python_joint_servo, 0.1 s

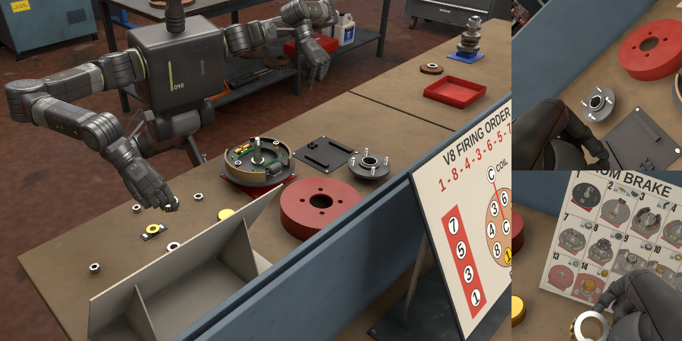R joints 114 62 -105 87 102 -49 24, 594 -313 961, -2 35 -94, 100 7 1, 27, tips 15 17 124, 16 73 125, 6 44 63, -10 42 56, -22 42 51. L joints 126 70 -89 128 83 -86 60, 419 261 1041, 0 0 -100, -100 -1 0, 0, tips 15 -37 123, 19 -49 125, 6 -44 68, -10 -41 61, -21 -40 55. Torso joints 213. Base. Camera 1410 -585 1639, -69 44 -58, 55 83 -3
right.servo_j([1.992, 1.089, -1.830, 1.516, 1.789, -0.859, 0.425])
right.gripper.move(0.027)
right.move_thumb(0.015, 0.017, 0.124)
right.move_index(0.016, 0.073, 0.125)
right.move_middle(0.006, 0.044, 0.063)
right.move_ring(-0.010, 0.042, 0.056)
right.move_little(-0.022, 0.042, 0.051)
left.servo_j([2.193, 1.218, -1.562, 2.241, 1.447, -1.504, 1.042])
left.gripper.move(0.000)
left.move_thumb(0.015, -0.037, 0.123)
left.move_index(0.019, -0.049, 0.125)
left.move_middle(0.006, -0.044, 0.068)
left.move_ring(-0.010, -0.041, 0.061)
left.move_little(-0.021, -0.040, 0.055)
torso.move(0.213)
base.move(0.000, 0.000, 0.000)

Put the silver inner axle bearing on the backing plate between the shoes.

right.servo_j([2.035, 1.054, -1.827, 1.622, 1.779, -0.879, 0.485])
right.gripper.move(0.012)
right.move_thumb(0.016, 0.035, 0.121)
right.move_index(0.017, 0.057, 0.122)
right.move_middle(0.006, 0.045, 0.063)
right.move_ring(-0.011, 0.044, 0.055)
right.move_little(-0.022, 0.042, 0.052)
left.servo_j([2.193, 1.219, -1.561, 2.242, 1.447, -1.504, 1.042])
left.move_thumb(0.015, -0.041, 0.122)
left.move_index(0.018, -0.050, 0.125)
